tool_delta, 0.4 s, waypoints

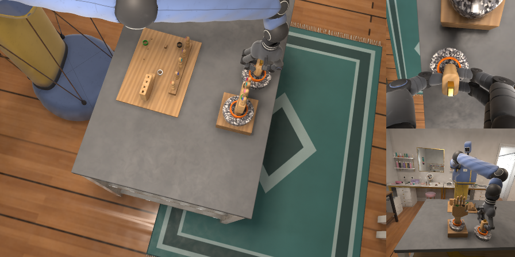R 276 1244 632, -2 100 1, -97 -2 25, 23, tips 0 -24 158, 15 21 160, -15 22 160. Base. Camera 2147, 1 96 29, 100 -1 0

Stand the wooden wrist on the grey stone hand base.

R500497507500500500485t500511495i500490495m500490496 B500500500
